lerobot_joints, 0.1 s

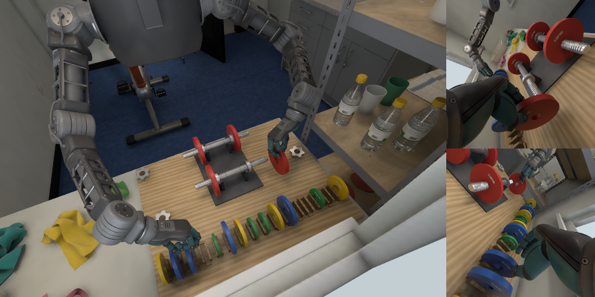R joints 51 17 -45 53 77 -63 -88, 677 -102 144, 34 3 -94, -8 100 1, 24, tips 15 27 124, 23 67 126, 6 66 125, -10 40 66. L joints 2 59 -17 107 86 -56 -79, 469 310 144, 34 2 -94, -8 100 0, 9, tips 16 -34 124, 25 -58 125, 7 -58 125, -11 -43 56. Torso joints 487. Base. Camera 888 -11 788, -62 16 -77, 32 94 -7
{"right_j1.pos": 51.5, "right_j2.pos": 16.8, "right_j3.pos": -44.9, "right_j4.pos": 53.2, "right_j5.pos": 76.8, "right_j6.pos": -63.5, "right_j7.pos": -88.2, "right_grip.pos": 25, "right_thumb_x.pos": 14.7, "right_thumb_y.pos": 27.3, "right_thumb_z.pos": 124.1, "right_index_x.pos": 23.4, "right_index_y.pos": 66.5, "right_index_z.pos": 125.6, "right_middle_x.pos": 6.3, "right_middle_y.pos": 66.2, "right_middle_z.pos": 125.4, "right_ring_x.pos": -10.1, "right_ring_y.pos": 40.4, "right_ring_z.pos": 66.1, "left_j1.pos": 2.4, "left_j2.pos": 59.0, "left_j3.pos": -16.5, "left_j4.pos": 106.5, "left_j5.pos": 86.4, "left_j6.pos": -56.4, "left_j7.pos": -79.5, "left_grip.pos": 10, "left_thumb_x.pos": 16.1, "left_thumb_y.pos": -33.9, "left_thumb_z.pos": 124.1, "left_index_x.pos": 24.6, "left_index_y.pos": -58.1, "left_index_z.pos": 125.3, "left_middle_x.pos": 7.5, "left_middle_y.pos": -58.5, "left_middle_z.pos": 125.2, "left_ring_x.pos": -10.8, "left_ring_y.pos": -43.1, "left_ring_z.pos": 55.7, "t1.pos": 487.0, "forward.pos": 0.0, "left.pos": 0.0, "turn_left.pos": 0.0}

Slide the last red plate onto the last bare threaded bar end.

{"right_j1.pos": 51.6, "right_j2.pos": 16.6, "right_j3.pos": -44.9, "right_j4.pos": 52.9, "right_j5.pos": 76.8, "right_j6.pos": -63.4, "right_j7.pos": -88.4, "right_grip.pos": 25, "right_thumb_x.pos": 14.5, "right_thumb_y.pos": 27.0, "right_thumb_z.pos": 124.2, "right_index_x.pos": 23.4, "right_index_y.pos": 66.7, "right_index_z.pos": 125.7, "right_middle_x.pos": 6.3, "right_middle_y.pos": 66.4, "right_middle_z.pos": 125.5, "right_ring_x.pos": -10.1, "right_ring_y.pos": 40.4, "right_ring_z.pos": 65.6, "left_j1.pos": -3.8, "left_j2.pos": 61.5, "left_j3.pos": -14.3, "left_j4.pos": 110.3, "left_j5.pos": 86.8, "left_j6.pos": -53.0, "left_j7.pos": -79.1, "left_grip.pos": 0, "left_thumb_x.pos": 18.0, "left_thumb_y.pos": -61.2, "left_thumb_z.pos": 112.2, "left_index_x.pos": 20.6, "left_index_y.pos": -43.9, "left_index_z.pos": 120.1, "left_middle_x.pos": 5.7, "left_middle_y.pos": -45.6, "left_middle_z.pos": 118.7, "left_ring_x.pos": -10.8, "left_ring_y.pos": -43.1, "left_ring_z.pos": 55.6, "t1.pos": 487.4, "forward.pos": 0.1, "left.pos": 0.0, "turn_left.pos": 0.0}
